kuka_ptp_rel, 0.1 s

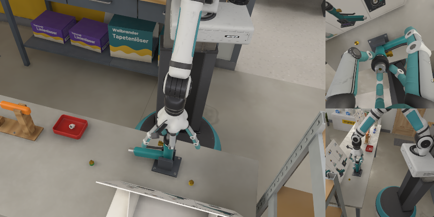R joints 12 38 108 0 33 167, 556 -100 971, 0 0 -100, -100 -3 0, 49, tips 0 -32 145, 90 -29 145, 19 27 146, -19 26 146, -92 -30 144. Torso joints 820. Base. Camera 1163 -165 1779, -68 3 -73, -1 100 6

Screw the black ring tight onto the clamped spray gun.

PTP_REL {A1 -0.04, A2 -0.05, A3 0.04, A4 -0.09, A5 0.07, A6 -1.85}
GRIP(51.8)
SET_thumb({thumb_x 0.0, thumb_y -1.2, thumb_z 1.0})
SET_index({index_x 10.0, index_y -4.0, index_z -6.0})
SET_ring({ring_x -1.6, ring_y 1.0, ring_z 0.0})
SET_little({little_x -10.0, little_y -3.0, little_z -6.0})
